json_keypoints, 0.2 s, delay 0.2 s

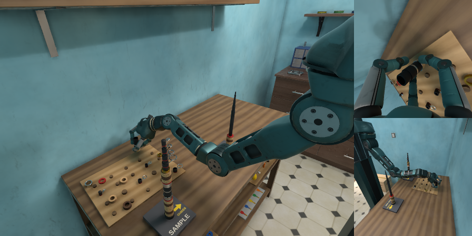R 730 -23 62, 50 27 -82, -85 -4 -53, 27, tips 0 -19 150, 20 11 152, -20 12 152. Base. Camera 110 446 625, 53 -69 -49, -80 -60 -3
{"arm": {"points": [669.8, -55.4, 160.6, 749.8, -22.4, 74.2, 710.2, -24.3, 49.4], "thumb": [0.0, -19.0, 150.5], "index": [19.7, 11.4, 152.4], "middle": [-20.1, 11.6, 152.1]}, "base": [0.0, 0.0, 0.000]}

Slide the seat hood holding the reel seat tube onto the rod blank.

{"arm": {"points": [670.2, -55.9, 197.8, 744.1, -23.3, 107.5, 716.8, -24.6, 90.5], "thumb": [0.0, -19.6, 150.4], "index": [12.8, 7.4, 149.7], "middle": [-13.9, 8.1, 149.8]}, "base": [0.2, 0.0, 0.000]}
